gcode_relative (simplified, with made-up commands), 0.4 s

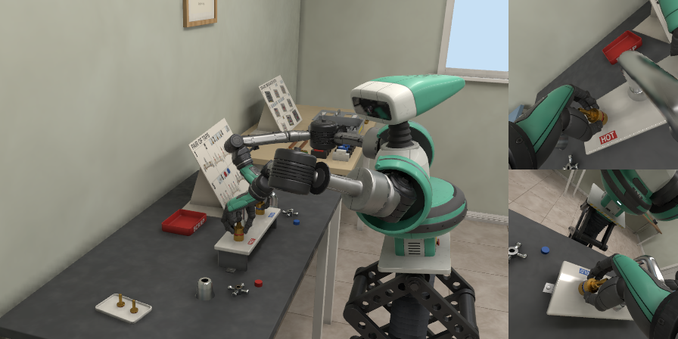R 488 -103 105, 0 1 -100, -96 29 0, 21, tips 15 27 124, 23 64 126, 6 63 125, -10 43 56, -22 42 51. L 488 106 106, 0 0 -100, -100 -5 0, 20, tips 17 -30 123, 23 -65 125, 5 -65 125, -10 -43 56, -22 -42 51. Base. Camera -2 1510 812, 29 -90 -33, -95 -31 2

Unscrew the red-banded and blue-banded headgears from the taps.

T1 G91 G1 X0.2 Y-0.4 Z1.3 A0.0 B0.2 C40.8 S6.6
T1 M100 (thumb) -0.9 -5.6 2.2
T1 M100 (index) 0.9 2.5 1.1
T1 M100 (middle) -0.1 2.6 1.0
T2 G91 G1 X1.3 Y-0.3 Z1.3 A-0.4 B-0.2 C41.2 S5.8
T2 M100 (thumb) -1.6 2.2 1.3
T2 M100 (index) 0.0 -1.8 1.6
T2 M100 (middle) 0.2 -1.9 1.2
